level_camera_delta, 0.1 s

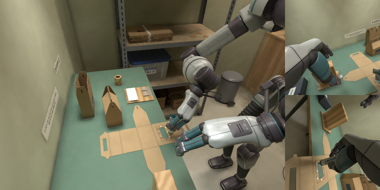R 141 600 540, -46 88 12, -43 -10 -90, 14, tips 21 40 153, 30 76 154, 6 73 155. L 157 416 297, -27 92 28, 95 21 24, 90, tips 21 -3 153, 30 -113 155, 6 -113 154. Base. Camera 697, 0 62 78, 100 0 0

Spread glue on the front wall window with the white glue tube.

R485501485500500500486t500507498i499495498m499498499 L500500500500500500499t500500500i500500500m500500500 B500500500
